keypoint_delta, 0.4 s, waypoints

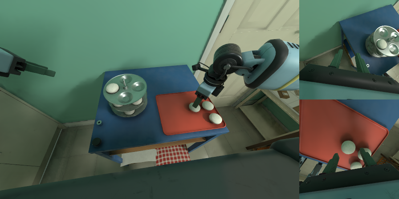R 234 374 281, 0 100 0, 71 0 71, 66. L -369 221 298, 29 80 52, 87 0 -50, 40. Base. Camera 1250, 0 79 61, 100 0 0

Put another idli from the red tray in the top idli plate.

R497548499500501501500501501 L500500500 B500500500
